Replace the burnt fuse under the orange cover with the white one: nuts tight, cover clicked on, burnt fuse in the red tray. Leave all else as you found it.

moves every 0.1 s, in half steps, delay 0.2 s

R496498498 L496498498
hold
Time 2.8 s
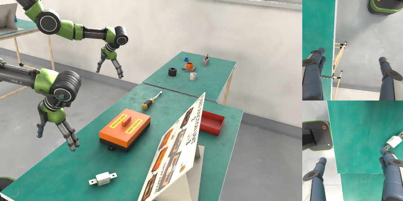C529 R424639417500600500593500464126t500425646i512574647m488574647e358556411 L450639569500600500407500536126t500575645i512426647m488426647e386563535

hold
L497496500
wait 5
R497498500t500501500i500499500m500499500 L496498498500502500500t500499500i500501500m500501500
R498500501501492494500t500509500i500491500m500491500 L491498491500512500500t500491500i500509500m500509500
R504502505503482488500t500512500i500488500m500488500 L485498483500526500500t500488500i500512500m500512500
R509504509507464475500t500511500i500489500m500489500 L472498461500552500500t500489500i500511500m500511500
R514504512509448464500t500510499i500490499m500490499 L457498437502576499500t500489500i500511500m500511500
R514502519510426456500t500511500i500489500m500489500 L441498415502598499500t500489500i500511500m500511500
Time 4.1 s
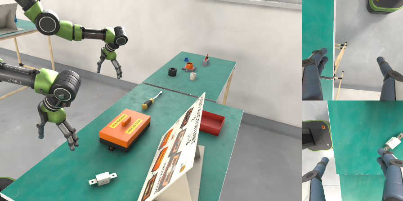C529 R425639418502600501595498467115t500433646i512565647m488565647e357557412 L449639568500600500409500541116t500567646i512434647m488434647e385565533

R512496526508412453500t500511500i500489500m500489500 L429498401502610499500t500489500i500511500m500511500
R505492531504400455500t500512500i500488500m500488500 L424496395500614500500t500489500i500511500m500511500
R497488534500396458500t500511500i500489500m500489500 L420498390500616500500t500489497i500511496m500511496
R490488534494392465500t500511500i500489500m500489500 L419498388500614500500t500489493i500511492m500511492
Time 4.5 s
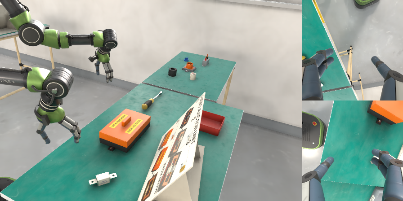C529 R428640421522597511597477503089t500446646i512552647m488552647e347565413 L441639556500600500439500580089t500554646i512447647m488447647e367576523

R485488533488390469500t500502500i500498500m500498500 L417500385500612500500t500488487i500513486m500513486
R481490528482390476500t500512498i500490499m500490499 L415498379500608500500t500488486i500512487m500512487
R479494525477390482500t500505500i500495500m500495500 L413498376500606500500t500489491i500511492m500511492
R480498520472390488500t500501500i500499500m500499500 L410498372499602498500t500498500i500500499m500500499
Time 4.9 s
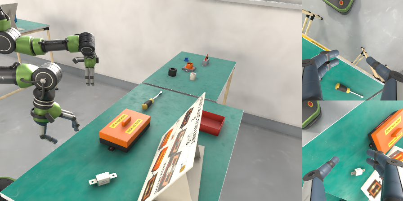C529 R428638427532591526572459556066t500458646i512541647m488541647e337572415 L429639538500600500500500600059t500539639i512463639m488463639e342583516

R479502515468390493500t500499500i500499500m500499500 L408500369499596498500t500491495i500506497m500506497
R483502510463392497500 L407500368497588500500t500499498i500502499m500502499
R486504505460396499500t500501500 L406502366497580500500t500496497i500507497m500507497
R493504500458404503500 L411502374497568500500t500501501i500500501m500500501
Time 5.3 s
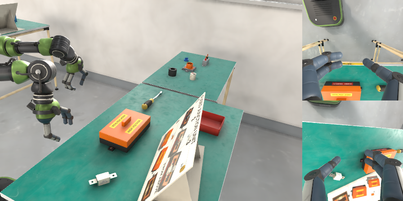C529 R425637431521593530520466592058t500462645i512537647m488537647e331574418 L414639517500600501556499583042t500530631i512471632m488471632e319582517

R498504497459414505500 L418502384498556501500i500499501m500499501
R502504496463428507500 L431500402497542502500i500498501m500498501
R505502496469442505500 L443500418497530502500
R505500496478458504500 L459500440497518502500
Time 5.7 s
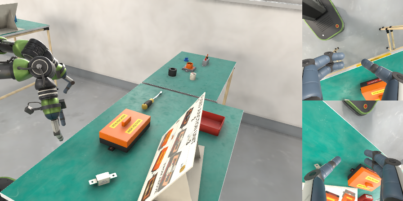C529 R423638431506599516466487593056t500463645i512536646m488536646e330575420 L400639496501600501585498552036t500527629i512474630m488474630e309580527

R502498496484472502500 L471502459498510501500
hold
L490500490
R497500500500498500500
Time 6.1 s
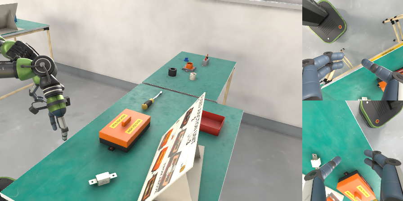C529 R424639430500600502441499581056t500463645i512536646m488536646e330575422 L393639485500600501592499540037t500528630i512474631m488474631e310579533

hold
hold
hold
hold
R497498500
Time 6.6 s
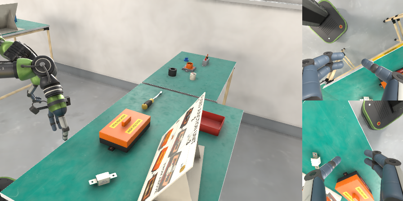C529 R424639430500600500439500579056t500463645i512536646m488536646e330575422 L392639484500600500592500539037t500528630i512474631m488474631e310579534

R496496501 L496498498
hold
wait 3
B502504497
B504510491
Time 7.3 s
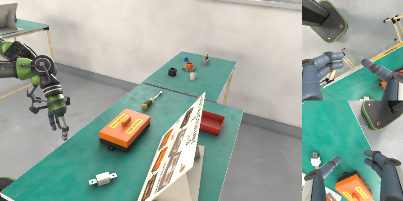C529 R424639430500600500439500579056t500463645i512536646m488536646e330575422 L391639484500600500592500539037t500528630i512474631m488474631e310579534

B507518484
B511525478
B515533472
B517539466
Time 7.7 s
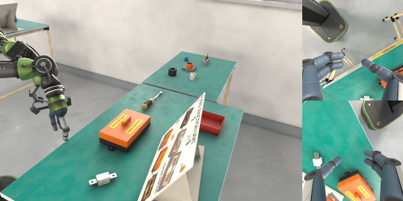C529 R426638429500600500442500581056t500463645i512536646m488536646e331575424 L395639484500600501593499536037t500528630i512474631m488474631e315579536

B520545461
B522549456
B525553452
B526557449
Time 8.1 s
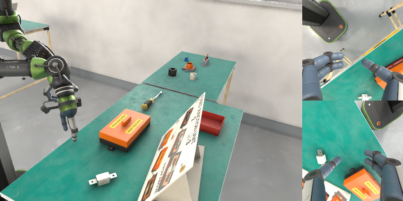C529 R435638429500600500450500587056t500463645i512536646m488536646e339575433 L410639487500600501596500526037t500528630i512474631m488474631e334579546

R499500498 B528560446
B529562444
B530564444
B530564444
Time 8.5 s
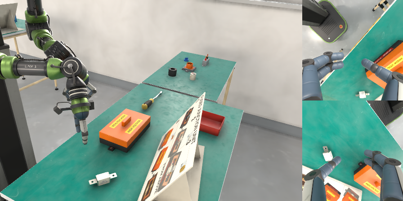C529 R447638426500600500464500593056t500463645i512536646m488536646e353575444 L431639487500600500599500511037t500528630i512474631m488474631e364579557

B529563444
B528561444
B527559447
B526556450
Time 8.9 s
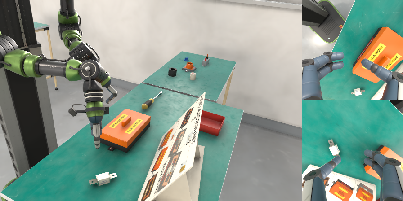C529 R460639421500600500481500598056t500463645i512536646m488536646e370575454 L455639484500600500600500494037t500528630i512474631m488474631e400579563

B524552454
B522548458
B519542462
B516536467
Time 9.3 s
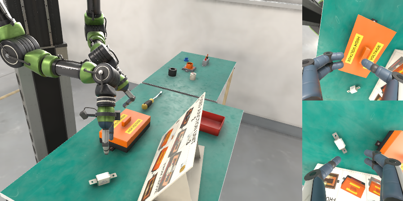C529 R470639414500600500495500600056t500463645i512536646m488536646e386575461 L474639477500600500598500480037t500528630i512474631m488474631e432579564

B513530474
B510523480
B506515486
B503508493
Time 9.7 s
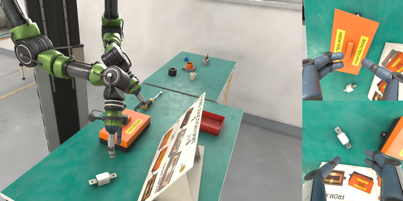C529 R476639409500600500504500600056t500463645i512536646m488536646e397575464 L486639472500600500596500471037t500528630i512474631m488474631e454579562

hold
hold
hold
hold
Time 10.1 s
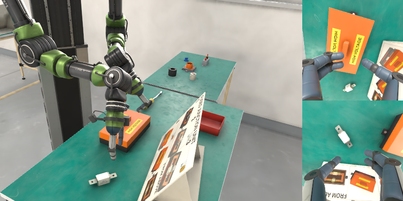C529 R476639408500600500506500600056t500463645i512536646m488536646e400575465 L488639471500600500595500469037t500528630i512474631m488474631e460579561

hold
R487500509
R468500521500498500500 L497500502
R434500542 L495500504500502500500
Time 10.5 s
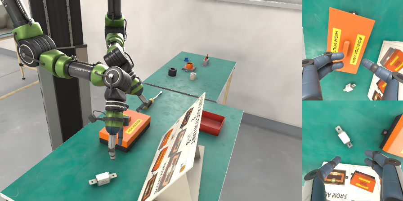C529 R476639408500600500506500600056t500463645i512536646m488536646e400575465 L487639471500600500595500469037t500528630i512474631m488474631e459579561

R405498564500494500500 L491500504
R381498581500492500500 L489502505500504500500
R368498593500490500500 L489504505500506500500
R365500603500490500500 L489506505500508500500
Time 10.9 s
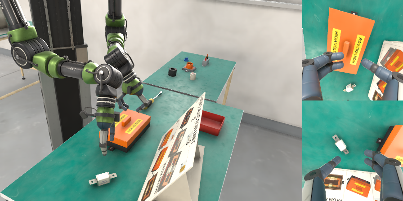C529 R466639416500600500504500600056t500463645i512536646m488536646e391579470 L487639471500600500595500468037t500528630i512474631m488474631e459579562

R368500610500488500500 L489506505500510500500
R375500617501488502500 L489506505500510500500
R379500622501486502500 L489506505499510498500
R383500629501486502500 L492506506499508498500
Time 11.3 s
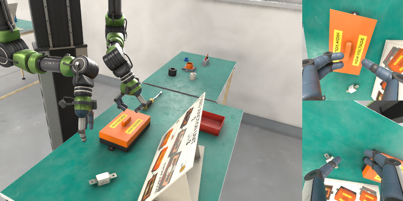C529 R444639432501600499498501600056t500463645i512536646m488536646e367583482 L485640472500600501593500464037t500528630i512474631m488474631e459579563

R387500631501486502500 L492504506498508501500
R390502634501488502500 L492504506498508501500
R393502632503488500500 L492504506
R401502623503490500500 L494504505500506500500
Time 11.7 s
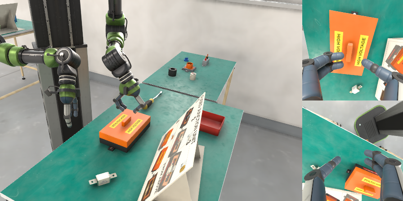C529 R425639454500600499490501599056t500463645i512536646m488536646e342580487 L484641472500600500591500459037t500528630i512474631m488474631e460578565

R411500609503492500500 L494504502
R425500591501494502500
R439502573 L498502501500502500500
R457502553501496502500 L498502501
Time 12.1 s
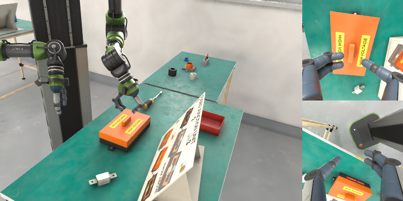C529 R409639473500600499484501599056t500463645i512536646m488536646e324574475 L483642473500600500590500457037t500528630i512474631m488474631e460577566

R473502537
R486502522
R494500512
hold
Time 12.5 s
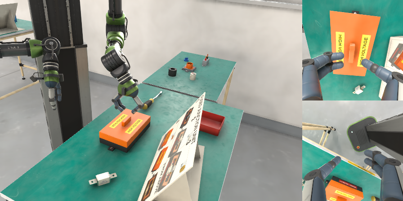C529 R402639482500600499482501598056t500463645i512536646m488536646e323571461 L483642473500600500590500456037t500528630i512474631m488474631e460577566

hold
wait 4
R502502503 L501500502
hold
hold
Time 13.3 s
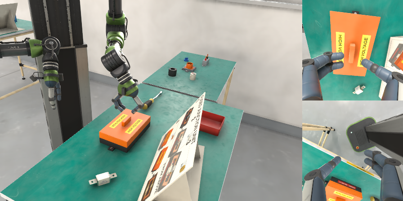C529 R402639483500600500482500598056t500463645i512536646m488536646e324571460 L483642473500600500590500456037t500528630i512474631m488474631e460577566

L501500502
hold
hold
L496516498
L494534495500502500500
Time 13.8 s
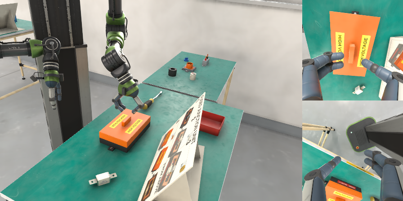C529 R402639483500600500482500598056t500463645i512536646m488536646e324571460 L483642473500600500590500456037t500528630i512474631m488474631e460577566

L493556493
L493566493
L495560496500502500500
L497546500
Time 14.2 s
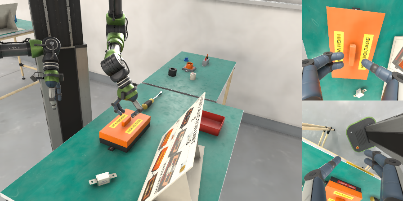C529 R402639483500600500482500598056t500463645i512536646m488536646e324571460 L482648472500600500589500455037t500528630i512474631m488474631e461578565

L500526500
hold
hold
Lt500496500i500504500m500504500
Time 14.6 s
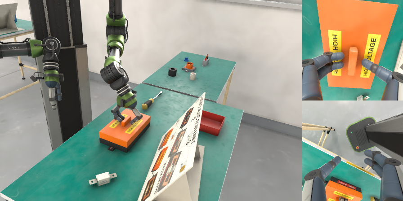C529 R402639483500600500482500598056t500463645i512536646m488536646e324571460 L482656472500600500589500455037t500528630i512474631m488474631e461579563

Lt500495500i500505500m500505500
Lt500495500i500505500m500505500
Lt500495500i500505500m500505500
Lt500495500i500505500m500505500
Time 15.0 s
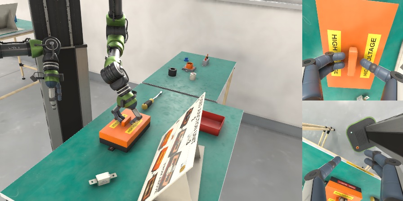C529 R402639483500600500482500598056t500463645i512536646m488536646e324571460 L482656472500600500589500455030t500524630i512477631m488477631e461579563

Lt500495500i500505500m500505500
Lt500495500i500505500m500505500
Lt500495500i500505500m500505500
Lt500495500i500505500m500505500
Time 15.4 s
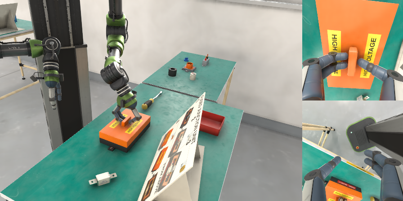C529 R402639483500600500482500598056t500463645i512536646m488536646e324571460 L482656472500600500589500455018t500518630i512483631m488483631e461579563

Lt500495500i500500499m500500499
Lt500494496i500505497m500505497
Lt500487490i500510494m500510494
Lt500483486i500515492m500515492
hold
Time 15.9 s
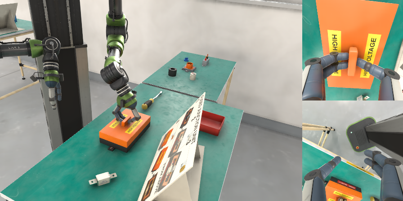C529 R402639483500600500482500598056t500463645i512536646m488536646e324571460 L482656472500600500589500455012t500514630i512485631m488485631e461579563

Lt500484489
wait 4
L498496501
hold
hold
L498492501
L498488501
L500484500
